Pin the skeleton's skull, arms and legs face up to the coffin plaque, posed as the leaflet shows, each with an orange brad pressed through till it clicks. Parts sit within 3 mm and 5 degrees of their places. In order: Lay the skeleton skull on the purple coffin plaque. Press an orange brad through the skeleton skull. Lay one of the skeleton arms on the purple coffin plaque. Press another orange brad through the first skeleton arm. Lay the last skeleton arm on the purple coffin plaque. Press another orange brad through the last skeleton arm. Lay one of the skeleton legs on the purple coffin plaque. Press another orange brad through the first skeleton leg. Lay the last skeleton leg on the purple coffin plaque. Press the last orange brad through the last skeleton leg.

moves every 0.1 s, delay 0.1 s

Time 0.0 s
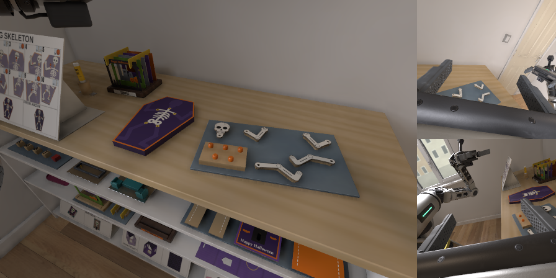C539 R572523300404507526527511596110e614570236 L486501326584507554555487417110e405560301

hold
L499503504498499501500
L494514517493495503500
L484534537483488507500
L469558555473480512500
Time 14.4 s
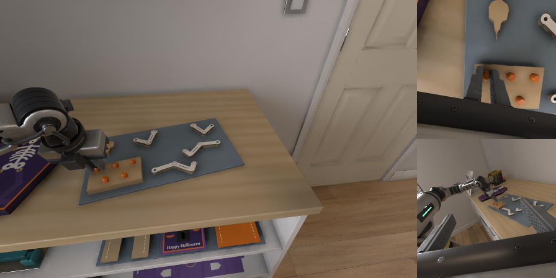C539 R572523300404507526527511596110e614571236 L430594339495594534599500514014e379551274

L497479501
L491476504500499500500
L478479511500496500500
L464485517500492500500
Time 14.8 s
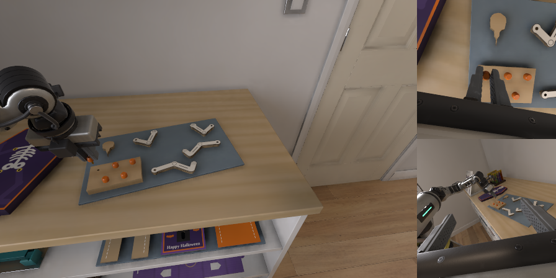C539 R572523300404507526527511596110e614571236 L427585340495594534599500515014e378549274

L457492520500491500500
L454498521500491500500
L453500521500491500500
L453500522501491500500
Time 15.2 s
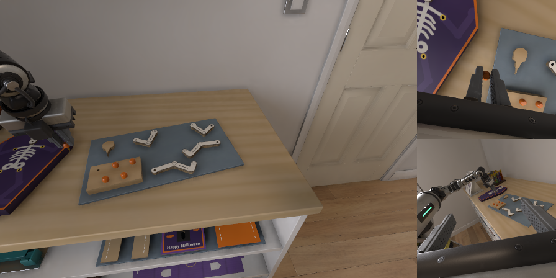C539 R572523300404507526527511596110e614571236 L409582349491594532596500528014e376543272

L453500522501491501500
L453500522500491501500
L453500522500491500500
L454501521500492500500
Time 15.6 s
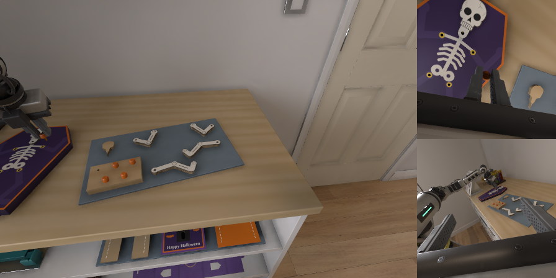C539 R572523300404507526527511596110e614571236 L388582359487594531591500541014e377545273

L459505519501492501500
L466508516501492501500
L478511511500495501500
L490513506500498501500
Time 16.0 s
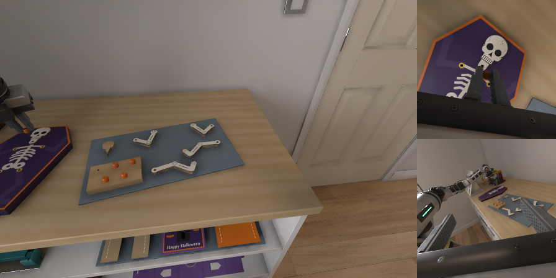C539 R572523300404507526527511596110e614571236 L373584366484594529587499550014e381549280

L497509502
L499504500
hold
hold
hold
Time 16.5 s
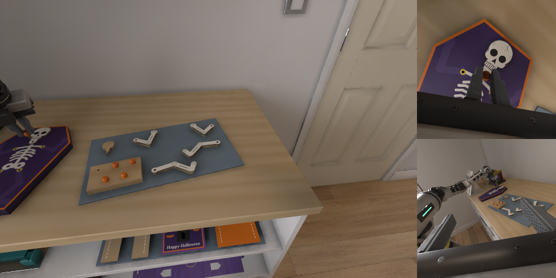C539 R572523300404507526527511596110e614571236 L370588368483594529586500552014e382550281

L501503500
L501506500
L501506500
L500504500
L500504500
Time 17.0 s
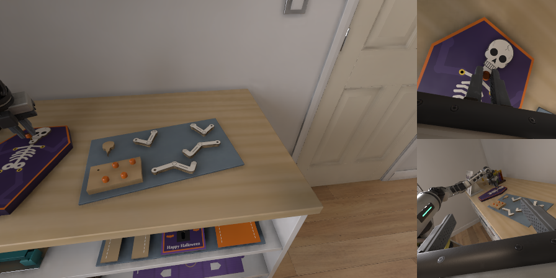C539 R572523300404507526527511596110e614571236 L370589368483594529586500552014e382550281

L500505500
L500505500
L500506500
L500507500
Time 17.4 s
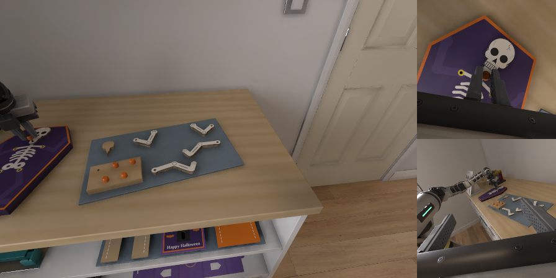C539 R572523300404507526527511596110e614571236 L370591368483594529586500552014e382551281

L500508500
L500507500
L500508500
L500510500
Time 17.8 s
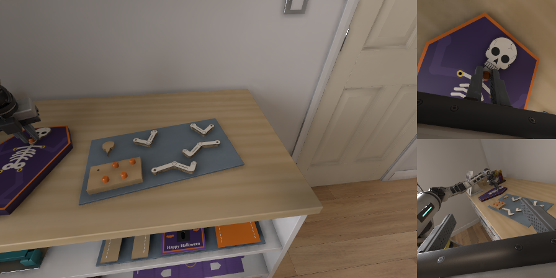C539 R572523300404507526527511596110e614571236 L370593368483594530586500552014e382551280

L500511500
L500512501
hold
L500511501
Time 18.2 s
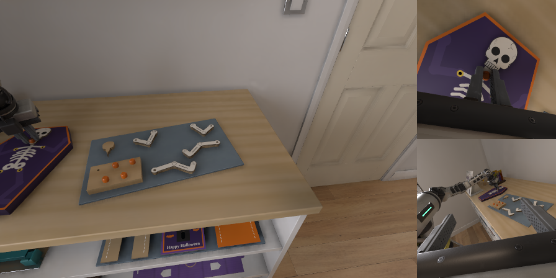C539 R572523300404507526527511596110e614571237 L370594368482594530586499552014e382552280

hold
L500510501
L500507501
L500503501
L500500501
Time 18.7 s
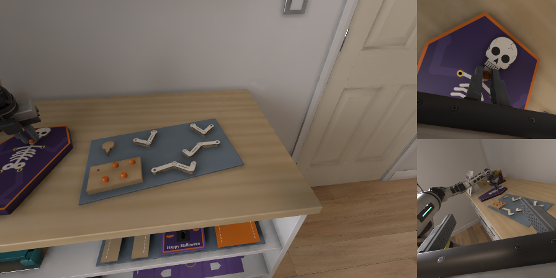C539 R572523300404507526527511596110e614571236 L370594368482594530586500552014e382552280

L500499501
L500498501
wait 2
L500498501500500500512
hold
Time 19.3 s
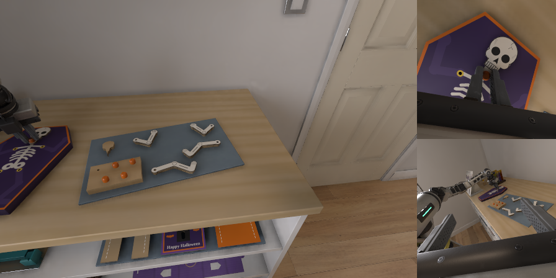C539 R572523300404507526527511596110e615571236 L371593368483594529586500552014e382551280

hold
hold
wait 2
L501491500
L504482500
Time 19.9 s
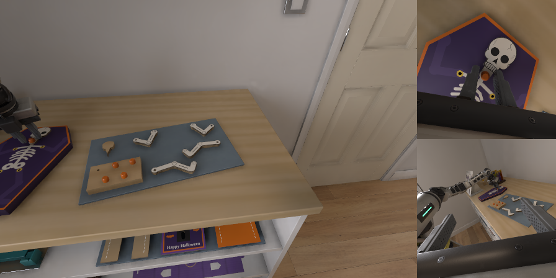C539 R572523300404507526527511596110e614571236 L371593368483594529586500552026e382551281

L514476502
L527476504501499500500
L541484506501498500500
L549493507500497501500
